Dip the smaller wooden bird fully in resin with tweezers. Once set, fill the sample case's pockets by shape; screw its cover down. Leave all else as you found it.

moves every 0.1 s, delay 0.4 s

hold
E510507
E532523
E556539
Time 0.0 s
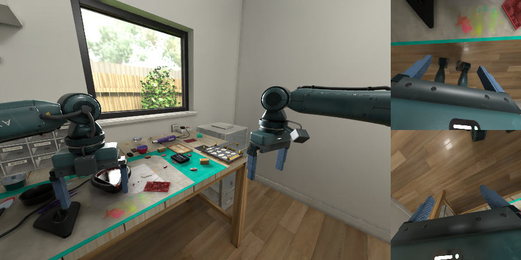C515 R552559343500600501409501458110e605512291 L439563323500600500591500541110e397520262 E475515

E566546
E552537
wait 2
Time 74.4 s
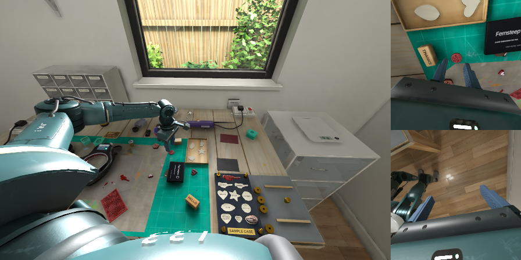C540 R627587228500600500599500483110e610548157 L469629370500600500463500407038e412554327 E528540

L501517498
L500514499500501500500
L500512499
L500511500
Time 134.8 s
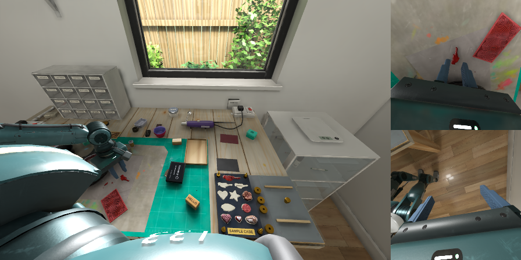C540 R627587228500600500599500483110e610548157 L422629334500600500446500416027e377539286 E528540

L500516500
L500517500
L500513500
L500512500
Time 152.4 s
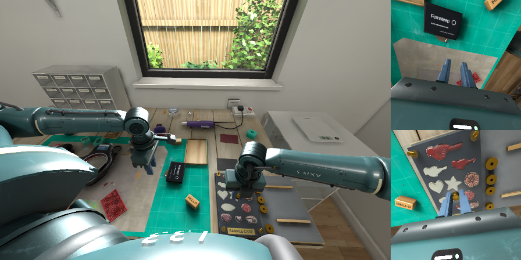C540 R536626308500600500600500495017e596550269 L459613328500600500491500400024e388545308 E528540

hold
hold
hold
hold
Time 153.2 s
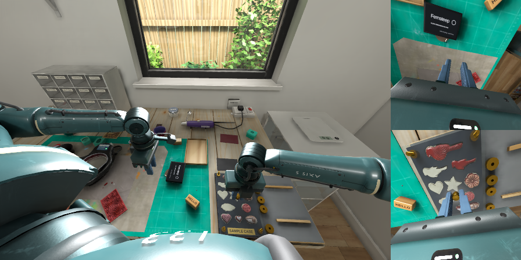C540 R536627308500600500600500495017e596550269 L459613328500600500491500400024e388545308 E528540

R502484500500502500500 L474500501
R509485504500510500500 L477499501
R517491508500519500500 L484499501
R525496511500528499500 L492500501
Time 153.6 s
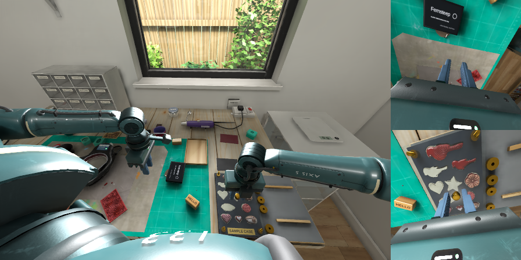C540 R535626308500600500600500495033e596550269 L454613328500600500490500400024e386544305 E528540

R530499513500535499500
R532500514500538500500
R531501513500537500500
R527501512500532499500
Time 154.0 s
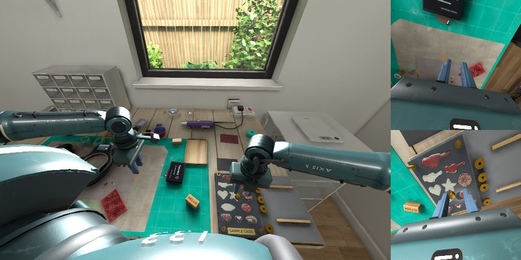C540 R540621310500600500597500475034e599547268 L446612328500600500490500400024e381542296 E528540

R522501510500526499500
R515505506500517500500
R509509503500510500500
R504507501
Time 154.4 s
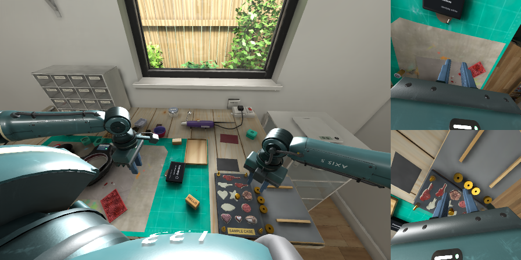C540 R554621316500600500569500428034e604548263 L446612328500600500490500400024e381541296 E528540

hold
hold
hold
hold
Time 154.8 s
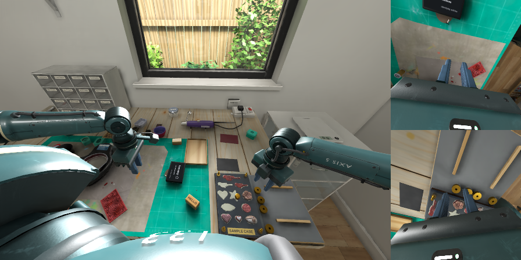C540 R560623318500600500550500414034e605549262 L446612328500600500490500400024e381541296 E528540

R499507500500500500497
R499515500
R500519500
R500517500
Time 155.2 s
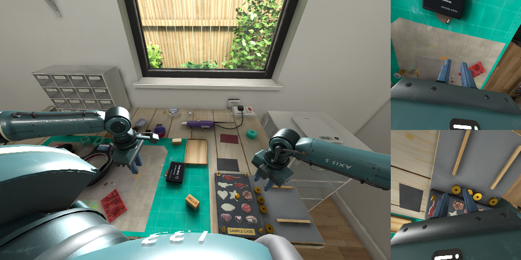C540 R560623318500600500551500414034e605550262 L446612328500600500490500400024e381541296 E528540

R499516499e497505502
R500514500
R500508501
hold
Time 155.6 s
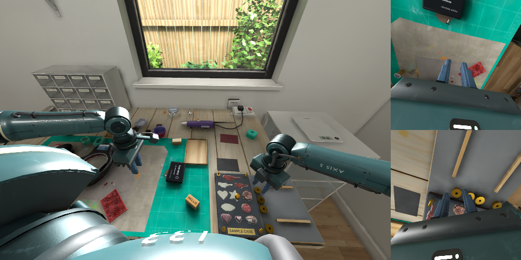C540 R560629318500600500551500414031e604552262 L446612328500600500490500400024e381541296 E528540

hold
R500500499500500500486
hold
hold
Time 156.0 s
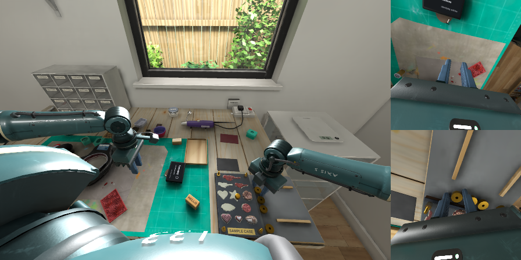C540 R560634318500600500551500414031e603554263 L446612328500600500490500400024e381541296 E528540

hold
R500498500
R500489501
R500478501500500500490
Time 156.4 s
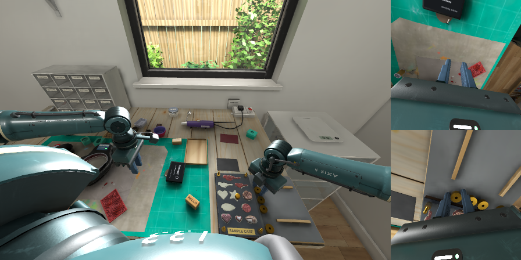C540 R560634318500600500551500414025e603555262 L446612328500600500490500400024e381541296 E528540

R500471500
R498470501
R485477507500501500500
R470488512500502500500
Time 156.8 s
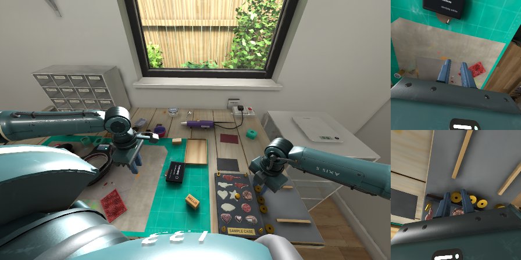C540 R560631318500600500551500414025e604554262 L446612328500600500490500400024e381541296 E528540

R458495517500503499500
R452499519500503499500
R451500520500503500500
R453500519501504501500
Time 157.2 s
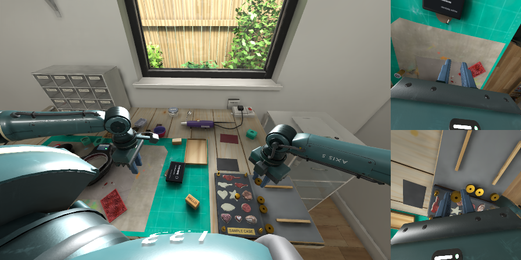C540 R555620320500600500550500413025e604548263 L446612329500600500490500400024e380541296 E528540

R461500516501503500500
R470501512501502500500
R482504507
R492507503
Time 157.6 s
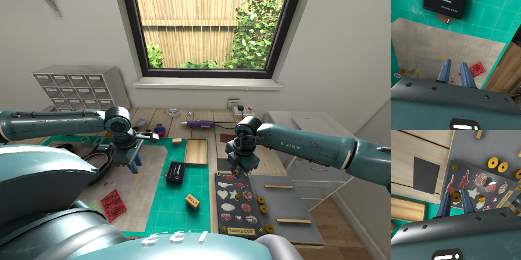C540 R535619328500600499545499411025e588549275 L446612328500600500490500400024e381541296 E528540

R498505501
hold
hold
hold
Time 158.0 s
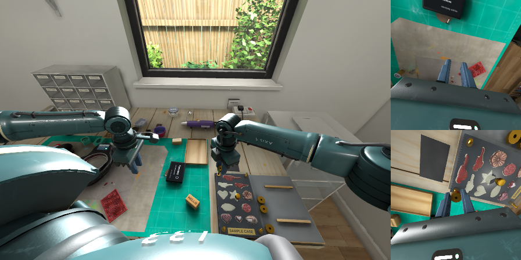C540 R524621333500600500543500410025e575551280 L446612328500600500490500400024e381541296 E528540

R500500500
hold
hold
hold
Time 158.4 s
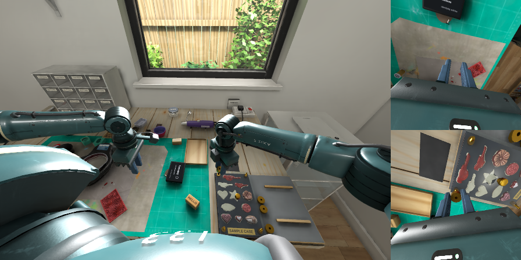C540 R524622333500600500543500410025e575552280 L446612328500600500490500400024e381541296 E528540

R499501500
R499502500
R499504500
R500505500
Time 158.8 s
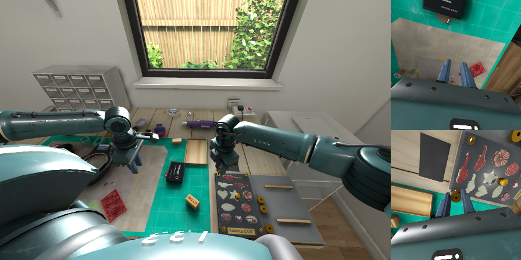C540 R524622333500600500543500410025e575552280 L446612328500600500490500400024e381541296 E528540

R500505500
R500505500
R500505500
R500504500
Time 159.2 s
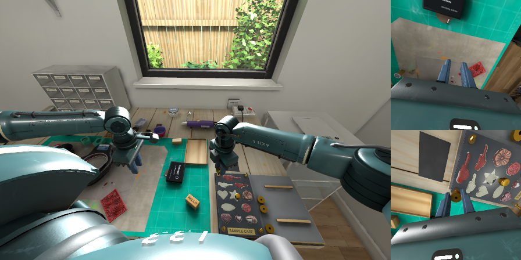C540 R523623333500600500543500410025e574552280 L446612328500600500490500400024e381541296 E528540

R500504500
R500503500
R500502500
hold
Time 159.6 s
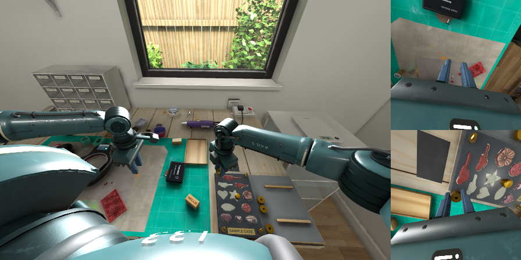C540 R523625333500600500543500410025e574554280 L446612328500600500490500400024e381541296 E528540

hold
R500501500500500500510
R500499500
R501490499
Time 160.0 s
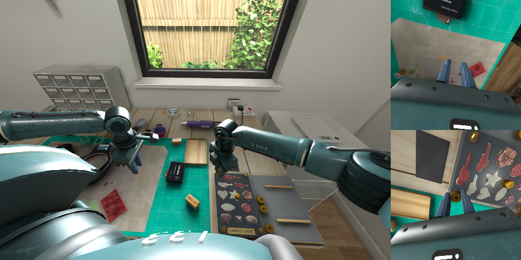C540 R523626333500600500543500410025e574554280 L446612329500600500490500400024e381541296 E528540

R503482495500501500500
R513486483500506500500
R524494469500510500500
R530498461500512500500
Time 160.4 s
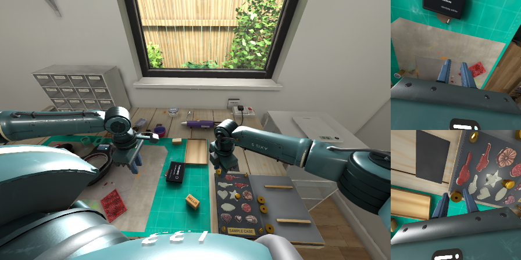C540 R523625333500600500543500410035e574554280 L446612328500600500490500400024e381541295 E528540

R531500458499513500500e543491477
R531500457499513500500
R531500458499513499500
R531500457499513499500
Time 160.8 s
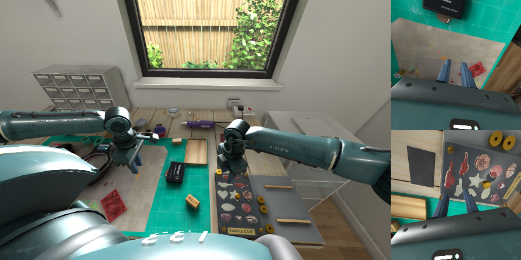C540 R530620323500600501534501406035e584550277 L446612328500600500490500400024e381541296 E528540

R531500458500513500500
R530500460500512500500
R527501463499511500500
R518506475499508500500
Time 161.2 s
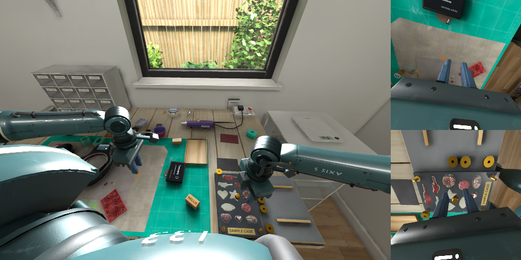C540 R544620305500600500515500401035e602547265 L446612328500600500490500400024e381541296 E528540

R510510487
R504507495
hold
hold
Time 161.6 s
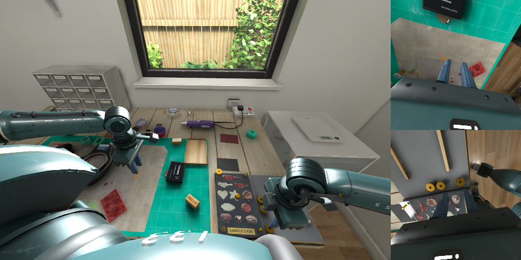C540 R556621288500600500497500400035e615546250 L446612329500600500490500400024e381541296 E528540

R500501500500501500500
hold
R500500500
hold
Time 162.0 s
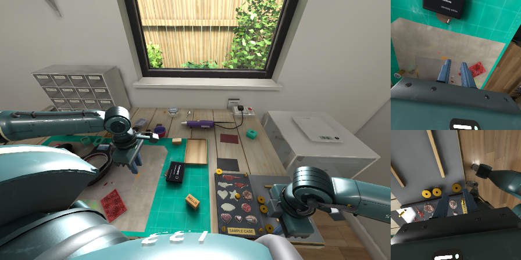C540 R557623286500600500496500400035e617547246 L446612328500600500490500400024e381541296 E528540

hold
R500507499
R499515499
R499519499
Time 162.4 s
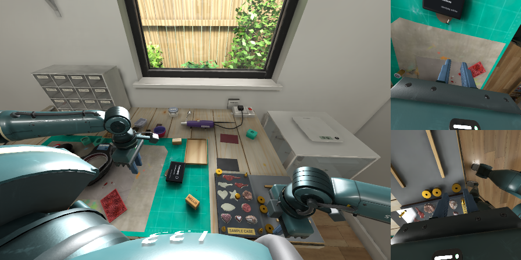C540 R557623286500600500495500400035e617548246 L446612328500600500490500400024e381541296 E528540

R500518500e497507503
R501517500
R500514500
R500508499
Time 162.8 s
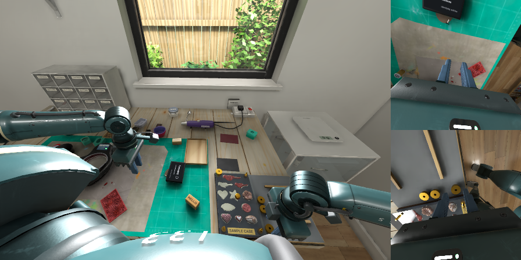C540 R557627286500600500495500400035e617549247 L446612328500600500490500400024e381541296 E528540

R500502499500500500482
hold
hold
hold
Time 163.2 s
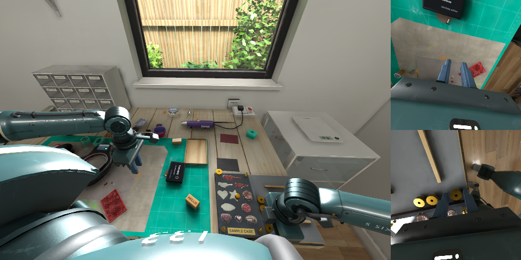C540 R557634286500600500495500400035e616553247 L446612328500600500490500400024e381541296 E528540

R500498501
R500489501
R500479500
R500472500
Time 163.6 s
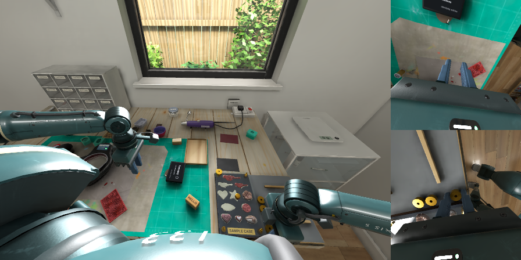C540 R557634285500600500495500400025e616553247 L446612328500600500490500400024e381541296 E528540

R497470501500499500500
R485477500499493500500
R469486499499487500500e483492525
R457494499500483500500
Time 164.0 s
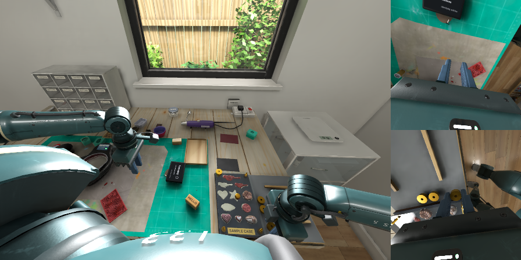C540 R557628286500600500495500400025e617551247 L446612328500600500490500400024e381541296 E528540

R450498499500480500500
R448500499500479500500
R451500499500480501500
R460501498500484501500
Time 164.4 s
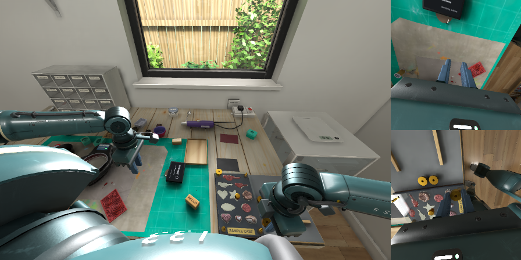C540 R548619285500600499508499400025e614546252 L446612328500600500490500400024e381541296 E528540

R471502499500488501500
R483505500501493501500
R493507500
R498505499500499500500
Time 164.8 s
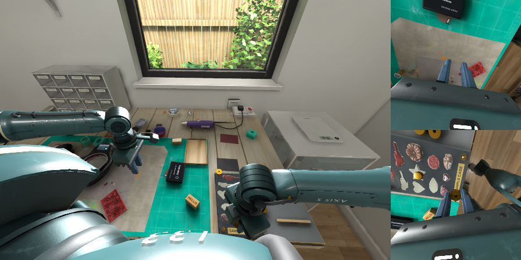C540 R526620285501600499538499407025e599548267 L446612328500600500490500400024e381541296 E528540

R500502500
hold
hold
hold
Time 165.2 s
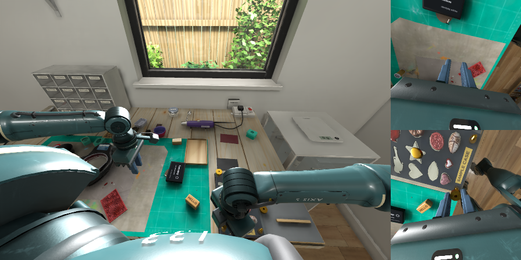C540 R520622285500600500546500411025e592550272 L446612328500600500490500400024e381541296 E528540

R500500499
R500501499
R500502499e498498501
R500504499
